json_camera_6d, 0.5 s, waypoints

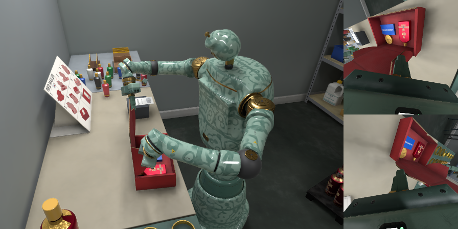R -193 -31 1259, 15 99 0, 64 -10 -76, 0. L -88 165 969, -18 36 91, -21 89 -40, 0. Base. Camera 875, 1 -83 -56
{"right": {"position": [-0.193, -0.031, 1.259], "rotation": [0.751, -0.111, 0.651, 0.643, -0.101, -0.759], "gripper": 0.000}, "left": {"position": [-0.088, 0.165, 0.969], "rotation": [0.960, 0.269, 0.084, -0.215, 0.892, -0.398], "gripper": 0.000}, "base": [0.000, 0.000, 0.000]}

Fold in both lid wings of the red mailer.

{"right": {"position": [-0.183, -0.024, 1.250], "rotation": [0.907, -0.143, 0.396, 0.389, -0.075, -0.918], "gripper": 0.000}, "left": {"position": [-0.086, 0.158, 0.981], "rotation": [0.981, -0.017, 0.192, 0.084, 0.934, -0.347], "gripper": 0.000}, "base": [0.000, 0.000, 0.000]}
